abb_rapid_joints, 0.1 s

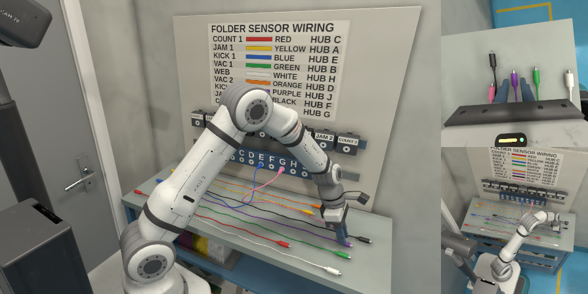R joints 30 35 103 -30 34 80, 528 -347 30, 2 -34 -94, -100 -6 0, 24. Torso joints 464. Base. Camera -228 -434 671, 73 53 -43, 58 -82 -3
MoveAbsJ [30.4,35.0,103.1,-30.5,34.0,80.3], vmax, fine, tool0;
g_MoveTo 24.4;
Set_torso [464.4];
Set_base [0.0,0.0,0.0];

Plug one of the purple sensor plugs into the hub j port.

MoveAbsJ [30.4,36.1,103.4,-31.4,32.7,81.0], vmax, fine, tool0;
Set_base [-0.1,0.0,0.0];
